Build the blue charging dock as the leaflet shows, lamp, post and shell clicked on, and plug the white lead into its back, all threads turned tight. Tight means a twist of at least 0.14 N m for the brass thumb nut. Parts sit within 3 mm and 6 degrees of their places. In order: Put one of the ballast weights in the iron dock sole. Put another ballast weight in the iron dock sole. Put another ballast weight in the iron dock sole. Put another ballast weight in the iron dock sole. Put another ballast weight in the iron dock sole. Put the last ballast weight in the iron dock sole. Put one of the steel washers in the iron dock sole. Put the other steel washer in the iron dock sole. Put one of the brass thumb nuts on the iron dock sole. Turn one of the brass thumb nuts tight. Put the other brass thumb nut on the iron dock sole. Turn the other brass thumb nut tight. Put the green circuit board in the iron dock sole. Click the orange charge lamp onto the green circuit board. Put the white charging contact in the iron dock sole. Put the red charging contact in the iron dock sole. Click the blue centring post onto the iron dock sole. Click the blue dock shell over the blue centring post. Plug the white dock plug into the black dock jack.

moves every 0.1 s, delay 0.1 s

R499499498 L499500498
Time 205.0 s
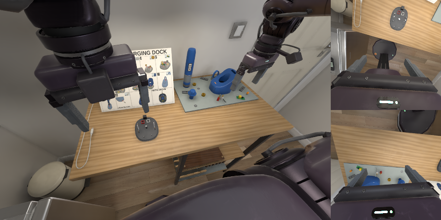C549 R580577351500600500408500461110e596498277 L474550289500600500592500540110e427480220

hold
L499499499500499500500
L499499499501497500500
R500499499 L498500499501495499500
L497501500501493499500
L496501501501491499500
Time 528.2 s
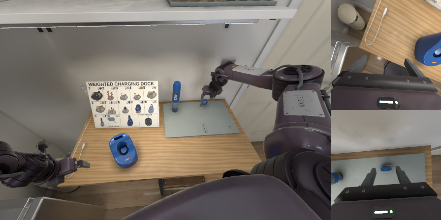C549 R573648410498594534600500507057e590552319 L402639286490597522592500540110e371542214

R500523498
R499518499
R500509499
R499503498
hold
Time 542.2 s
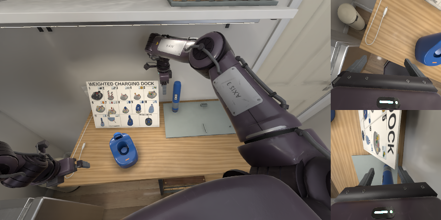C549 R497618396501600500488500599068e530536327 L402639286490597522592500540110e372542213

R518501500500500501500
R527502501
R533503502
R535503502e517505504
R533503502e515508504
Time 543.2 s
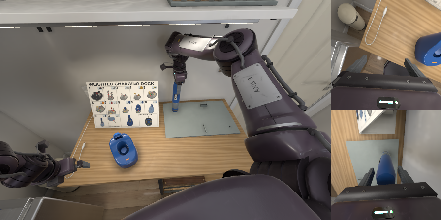C549 R518620399500600500488500599068e546535329 L402639286490597522592500540110e372542213

R501499498500500500460
R502499498500500500460
R502499498500500500460
hold
hold
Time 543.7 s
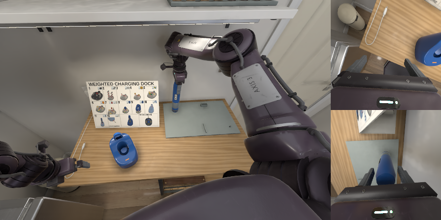C549 R518620399500600500488500599063e546535329 L402639286490597522592500540110e372542213

R501500497500500500460
R501500497500500500490
R501500498500500500490
R501500498500500500490
hold
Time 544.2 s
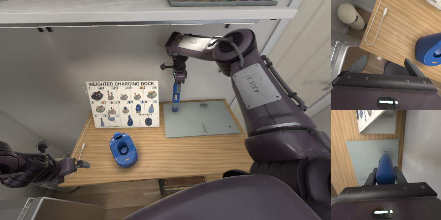C549 R518620399500600500488500599046e546535329 L402639286490597522592500540110e372542213

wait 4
R501496498
R502493495500499500500
R505491482500497500500
R509492466500495500500
R513497454500494501500
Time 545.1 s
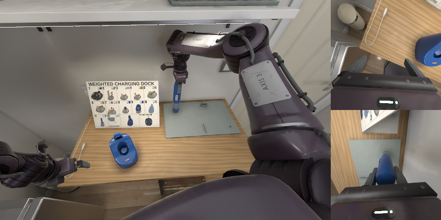C549 R519618394501600500484500599046e551532328 L402639286491597522592500540110e372541212

R512504448499493501500
R506505446499492500500
R499500446499493500500
R492494446499494500500
R488489447499495500500
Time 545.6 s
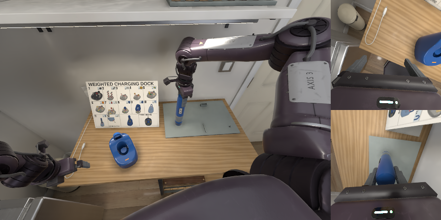C549 R521619366500600501472499596046e576527322 L402639286490597522592500540110e371542213

R486486448499496500500e509493493
R485484448499496500500e504491494
R484482449499496500500e499490496
R483481451499496500500e496489497
R481480452500497500500e490483496
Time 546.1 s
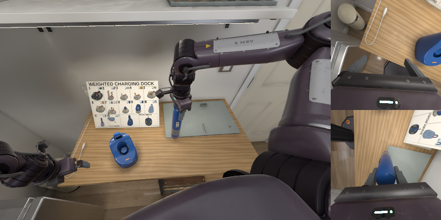C549 R513611339500600500464500593046e582524317 L402639287490597522592500540110e372542214

R480479452500497500500e486477495
R479478453499496500500e483478496
R478478454499496500500e480482498
R476477455499496500500e476482498
R474475458499495500500e472481497
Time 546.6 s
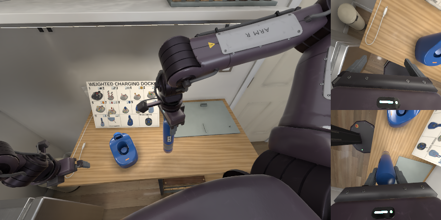C549 R502600314500600500457500590046e576514315 L402639287490597522592500540110e372542214

R469473468500492500500e467480496
R464473481500490500500e464479493
R461476504499489500500e465477488
R461481524499489501500e466481488
R459483528500490501500e462487491
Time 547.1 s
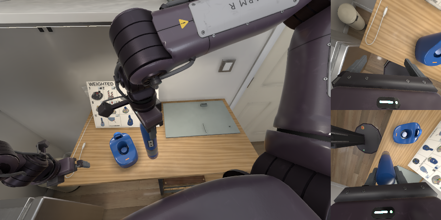C549 R483587306500600500442501582046e559502311 L402639287490597523592500540110e372542214

R456483522501490501500e456491491
R452484513501491501500
R450487506500492501500
R451498502500493500500
R456510502501494500500
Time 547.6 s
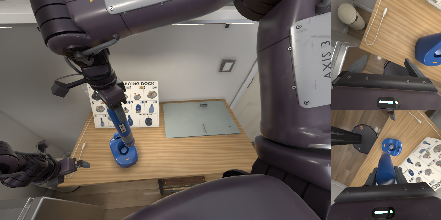C549 R457580315500600499429500571046e536497305 L402639287490597522592500540110e372542214

R473520502501496501500
R489524501500498501500
R500518500
R503509499
R503502498
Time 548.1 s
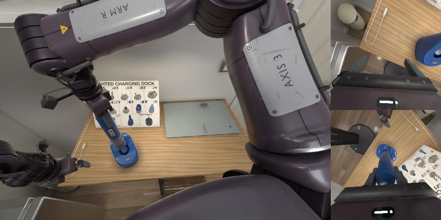C549 R446590316500600500426500567046e522503305 L403639287490597522592500540110e373541214

hold
hold
hold
hold
hold
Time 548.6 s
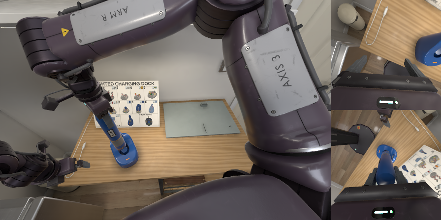C549 R446591316500600500426500567046e521503305 L402639287491597523592500540110e373541214

R503499501
R503498501
hold
hold
R502499499
R501501499501501500500
